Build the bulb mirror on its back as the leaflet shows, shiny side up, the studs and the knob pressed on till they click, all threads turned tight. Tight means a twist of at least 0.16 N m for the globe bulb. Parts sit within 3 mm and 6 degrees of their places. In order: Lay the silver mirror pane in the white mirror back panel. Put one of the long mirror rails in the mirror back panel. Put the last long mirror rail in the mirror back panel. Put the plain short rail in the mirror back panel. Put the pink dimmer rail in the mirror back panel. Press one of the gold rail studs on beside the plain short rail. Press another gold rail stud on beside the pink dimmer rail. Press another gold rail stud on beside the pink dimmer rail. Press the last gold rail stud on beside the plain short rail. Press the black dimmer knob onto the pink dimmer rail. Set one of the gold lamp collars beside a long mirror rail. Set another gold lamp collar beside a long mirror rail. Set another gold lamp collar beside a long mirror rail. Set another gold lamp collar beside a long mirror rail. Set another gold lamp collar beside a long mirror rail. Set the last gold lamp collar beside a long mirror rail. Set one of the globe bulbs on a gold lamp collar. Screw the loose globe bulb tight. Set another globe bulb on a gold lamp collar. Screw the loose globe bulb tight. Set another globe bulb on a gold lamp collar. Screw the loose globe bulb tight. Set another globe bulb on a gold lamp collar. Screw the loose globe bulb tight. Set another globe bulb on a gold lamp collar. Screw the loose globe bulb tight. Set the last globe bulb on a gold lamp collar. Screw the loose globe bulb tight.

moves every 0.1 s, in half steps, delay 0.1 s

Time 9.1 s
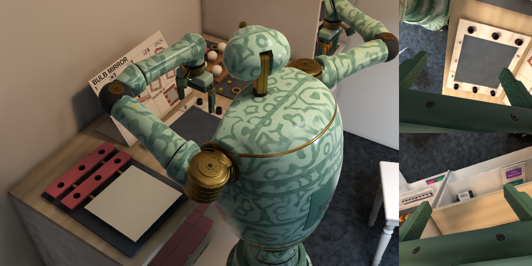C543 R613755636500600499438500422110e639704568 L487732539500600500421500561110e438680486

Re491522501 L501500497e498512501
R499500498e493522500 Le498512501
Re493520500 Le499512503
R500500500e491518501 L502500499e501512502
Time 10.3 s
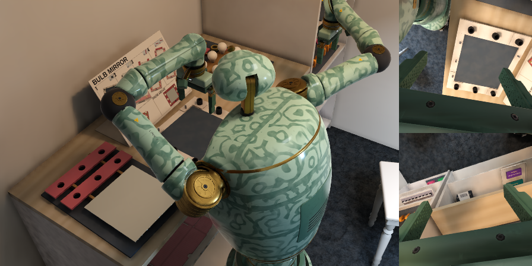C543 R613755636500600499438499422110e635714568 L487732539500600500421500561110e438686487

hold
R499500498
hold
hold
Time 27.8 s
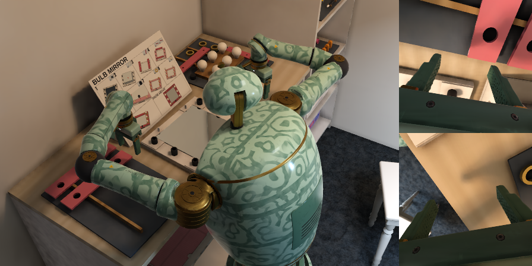C543 R548786623498600499438500578090e615743596 L420788548501600501421500561072e411733476

R600476527502516496500e537494450 L380484474
R582480522501510497500e528496461 L382482475
R560486517501506497500 L396484478
R540490510501504497500 L419488485
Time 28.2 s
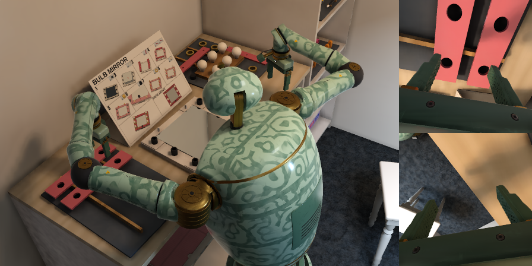C543 R568781629499600500447500585090e624743585 L395785542501600500421501561072e410734472

R526494507 L441492490
R517496504500502500500 L461494494
L476496496
R503498501 L486496497
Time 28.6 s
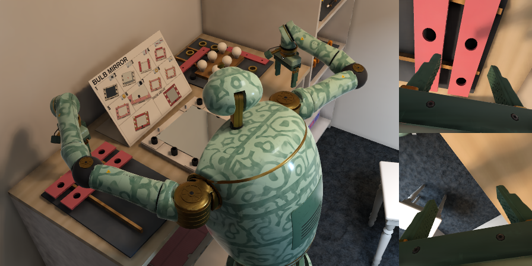C543 R574779631500600500449500586090e625741582 L381783540501600500421501561072e410735474

L492498498
hold
hold
hold
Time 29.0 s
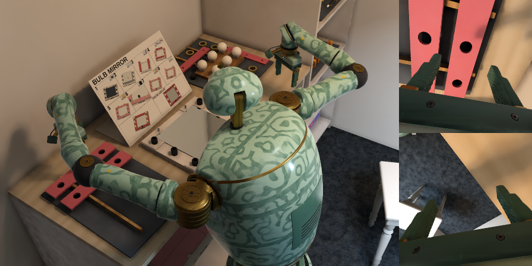C543 R575779631500600500449500586090e625741582 L379783539500600500421500561072e411735475

hold
hold
R501500497
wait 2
R502498499
hold
L502500499
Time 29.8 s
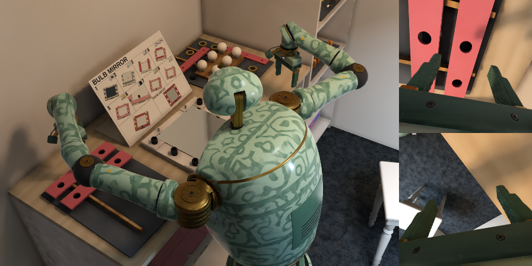C543 R575779631500600500449500586090e625741582 L379783539500600500421500561072e411735475

L499514498
L498530497
L498544497
L499550498
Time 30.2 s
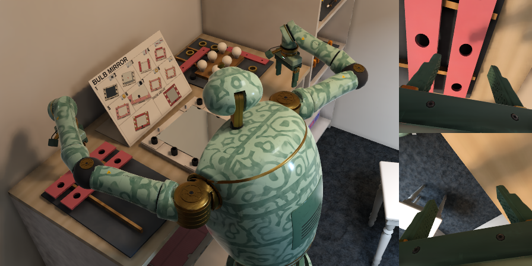C543 R575779631500600500449500586090e625741582 L378787539500600500421500561072e410737474

L501550497498500501500
L499546498
L500540500
L500536500
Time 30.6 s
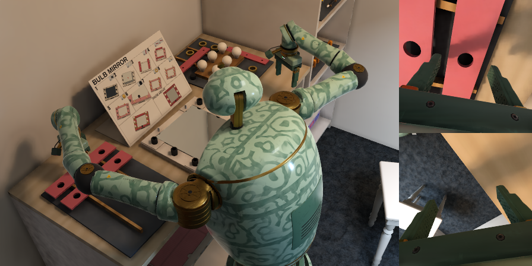C543 R575779631500600500449500586090e625741582 L378798539500600499421500561072e410743474

L502524499
L502514499
L500506500
hold
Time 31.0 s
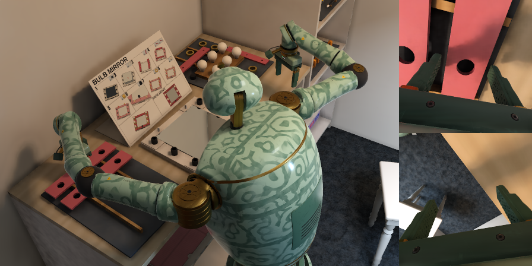C543 R575779631500600500449500586090e625741582 L378803539500600499421500561072e410746474

hold
hold
L501498497500500500460
L501498497500500500460
L500498500501500502460
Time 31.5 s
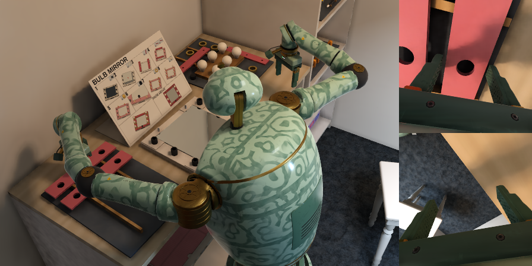C543 R575779631500600500449500586090e625741582 L378803539500600499421500561057e410746474

L500498500501500502490
L502498499500500500490
L502498499500500500490
L502488499
L503472498
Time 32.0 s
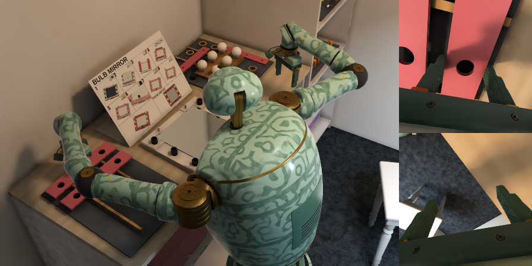C543 R575779631500600500449500586090e625741582 L378803539500600500421500561057e410746473

L527464497500512500500
L567470493499532498500
L600478489499552498500
L618488489499572498500
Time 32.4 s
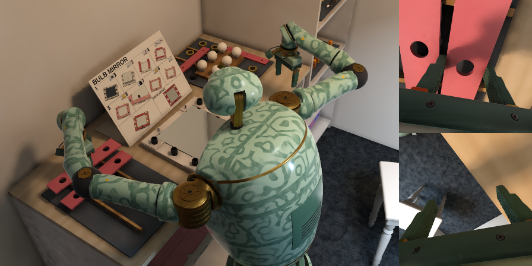C543 R575779631500600500449500586090e625741582 L385797538499600500428499569057e409743470

L628494493499588498500
L629498502499596498500e500506500
L630498511499600498500
L628496523499598498500
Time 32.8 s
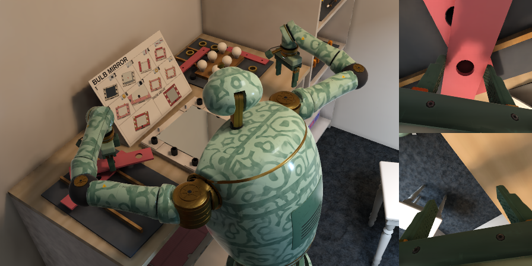C543 R575779631500600500449500586090e625741582 L411795537499600501480499598057e407744465

L622496529499590498500
L615496532499578498500
L594498528500558500500
L570498522500538500500
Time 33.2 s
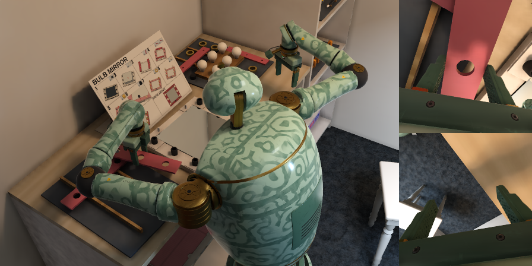C543 R575779631500600500449500586090e625741582 L436794543500600500544500590057e411746476

L545498514500522500500
L527498509502512499500
L514498503
hold
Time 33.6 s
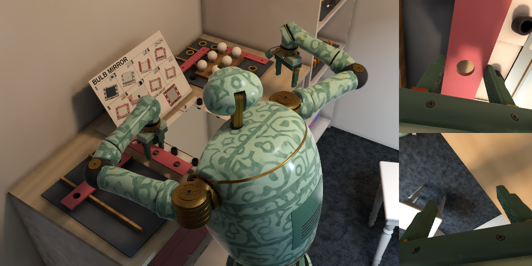C543 R575779631500600500449500586090e625741582 L447794547500600500561500579057e414747483

hold
hold
L514498508
L532498517498500501500
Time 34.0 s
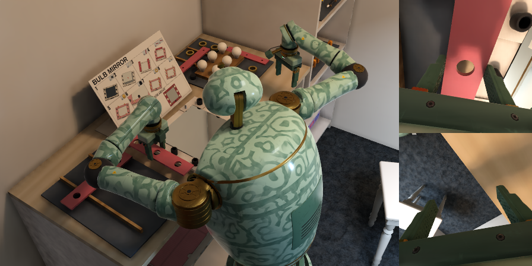C543 R575779631500600500449500586090e625741582 L448794547500600501562499579057e414747483

L550498527
L559500534
L555502531
L543506523
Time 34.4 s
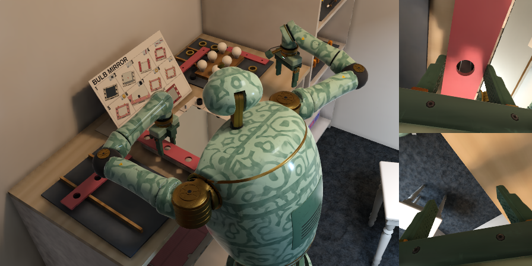C543 R575779631500600500449500586090e625741582 L458794554500600499562501579057e419745492

L524508511
L507510503
L500506500
hold
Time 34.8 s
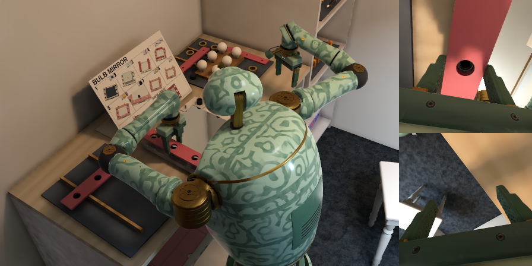C543 R575779631500600500449500586090e625741582 L463796556500600500562500579057e423746496

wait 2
L501500497
hold
L502504499
L502506499
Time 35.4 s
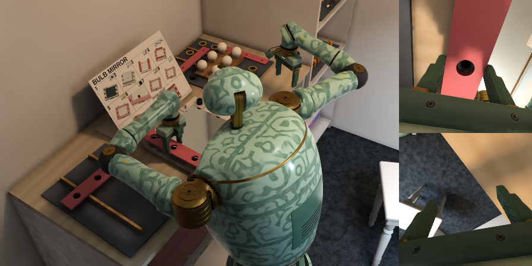C543 R575779631500600500449500586090e625741582 L463797556500600500562500579057e423747496

L502508499
L500508500
L499512498
L500498500
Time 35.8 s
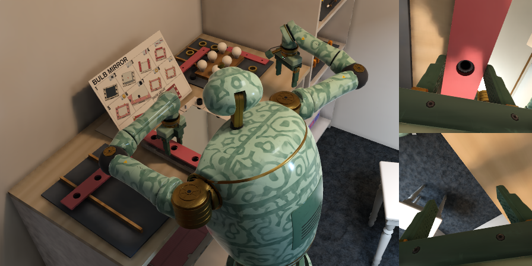C543 R575779631500600500449500586090e625741582 L463798556500600500562500579057e423748496

hold
hold
hold
hold
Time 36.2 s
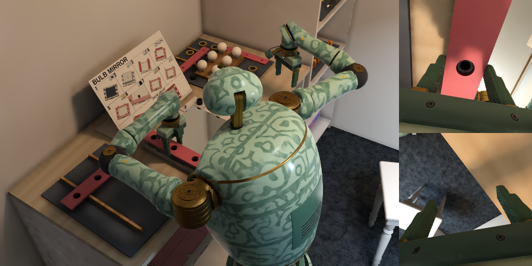C543 R575779631500600500449500586090e625741582 L463798556500600500562500579057e423747496

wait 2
L502502499
L502504499
L500506500
L499504498
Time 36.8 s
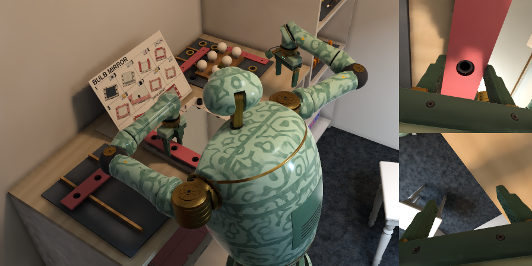C543 R575779631500600500449500586090e625741582 L463798556500600500562500579057e423748496

L501504497
L502504499
L502506499
L500506500
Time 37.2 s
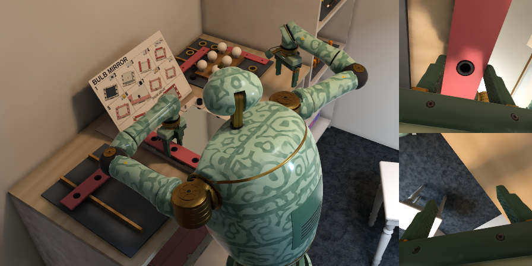C543 R575779631500600500449500586090e625741582 L463800556500600500562500579057e423749496

L499506498
L501504497
L502504499
L500504500
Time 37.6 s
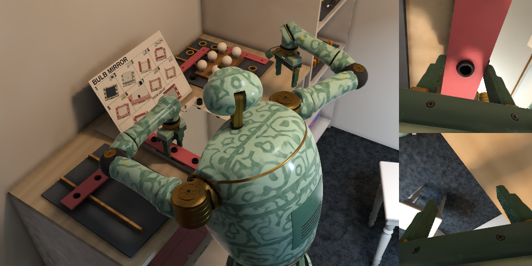C543 R575779631500600500449500586090e625741582 L463801556500600500562500579057e423750496

L500506500
L502506499
L502504499
L500504500
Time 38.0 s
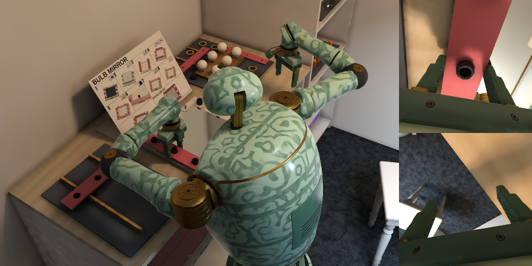C543 R575779631500600500449500586090e625741582 L463803556500600500562500579057e423751496

L499506498
hold
L499504498498500501500
hold
L501506497
hold
L498504497
L496504498
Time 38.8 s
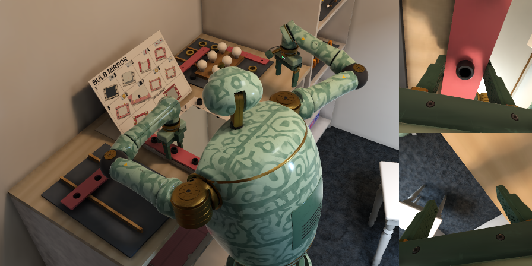C543 R575779631500600500449500586090e625741582 L463803556501600500562500579057e423751496

L497504499
L500506500
L501506502
hold
L503504501
hold
L504504500
L505504497
hold
L502506496
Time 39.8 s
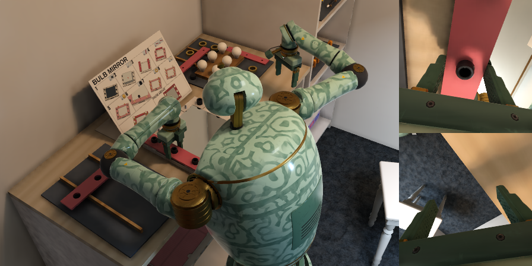C543 R575779631500600500449500586090e625741582 L463803556500600500562500579057e423751496

L503504493
hold
L500504493
L498506494
hold
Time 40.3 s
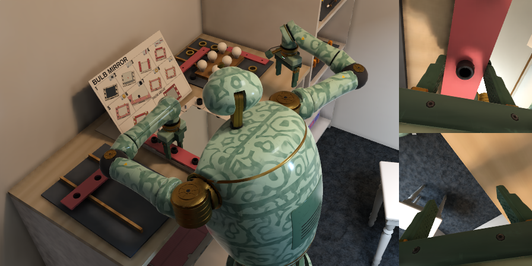C543 R575779631500600500449500586090e626741582 L463803556500600500562500579057e423751496

L500504496
L499504498
L497506499
L498506501
L498506504
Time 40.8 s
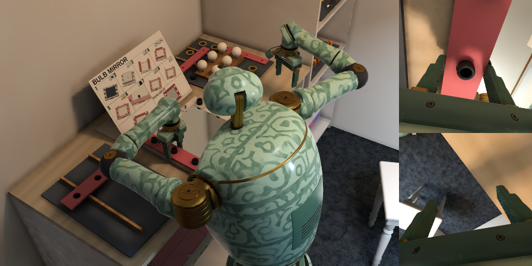C543 R575779631500600500449500586090e625741582 L463803556500600500562500579057e423751495

L499504506
L500506504
L502506503
L504504502
L505504504
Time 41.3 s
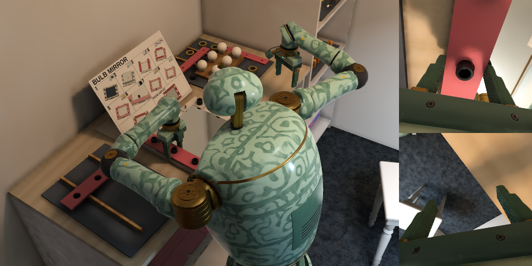C543 R575779631500600500449500586090e625741582 L463803556500600500562500579057e423751496

L508504502
hold
L510504501
L506504498
L505504497
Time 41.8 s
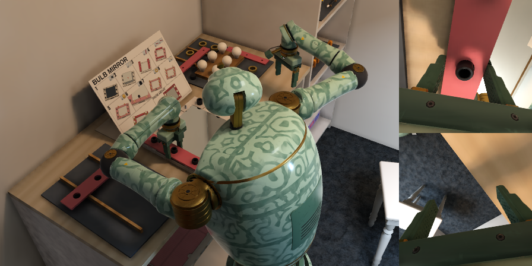C543 R574779631500600500449500586090e625741582 L463803556500600500562500579057e423751496

L501504494
L498504497500498500500
L495504496
L493504497
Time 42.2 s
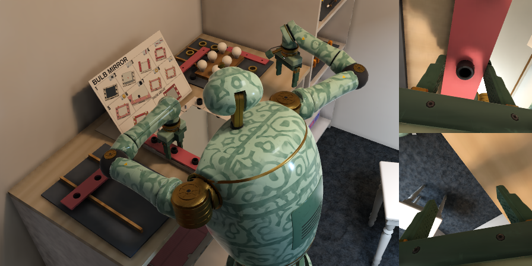C543 R575779631500600500449500586090e626741582 L463803556500600500561500579057e423751496

hold
L497506499498500501500
hold
L497506495
hold
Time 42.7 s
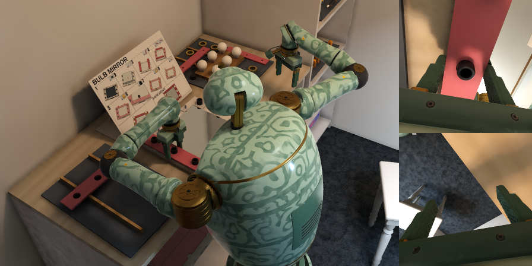C543 R575779631500600500449500586090e625741582 L463803556500600500562500579057e423751495

L498506494
L497504492
L497506488
hold
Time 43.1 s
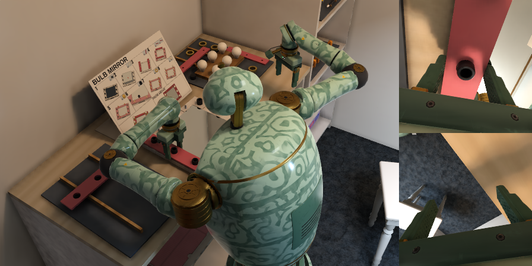C543 R575780631500600500449500586090e625741582 L463803556500600500562500579057e423751495

L497506492500500500500
L501506497
L499508498
L499510498
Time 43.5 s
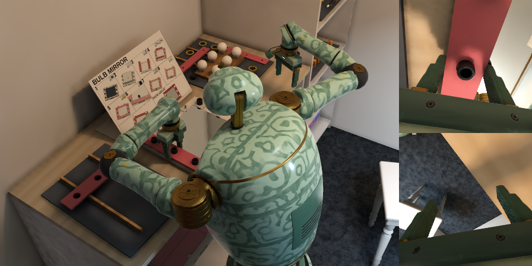C543 R575779631500600500449500586090e625741582 L463803556500600500562500579057e423751495

hold
L499512498
L499510498
L499508498
L499506498
hold
L499504498
hold
L501504502
L500502504
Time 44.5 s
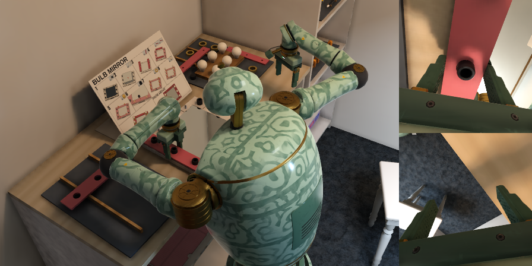C543 R575779631500600500449500586090e625741582 L463803556500600500562500579057e423751495

L501500502
L501498494
hold
L501502494
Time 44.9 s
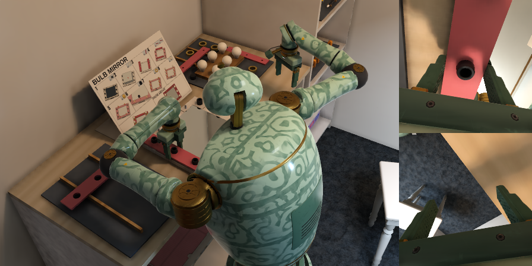C543 R575779631500600500449500586090e625741582 L463803556500600500561500579057e423751496

L501504494
L501506494
hold
L502506492
L501506487
L500506488
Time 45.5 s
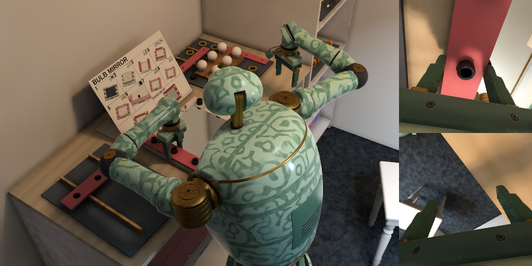C543 R575780631500600500449500586090e626741582 L463803556500600500561499579057e422751495

L499506491499502498500
L500506496
L498506501
L499506503499500498500
